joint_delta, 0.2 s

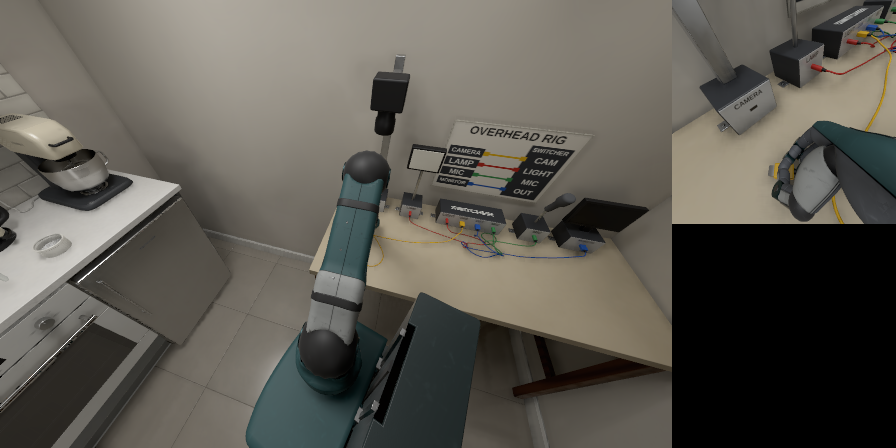R joints 75 48 107 -11 83, 252 -579 873, 69 -25 -68, -65 -62 -43, 0, tips 17 40 106, 20 49 107, 7 45 63. Torso joints 677. Base. Head -59 47. Camera -19 105 1629, 36 -59 -73, -86 -52 0

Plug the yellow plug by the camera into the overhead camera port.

R499501500501502501t504516490i504487489m500501499 B500500500
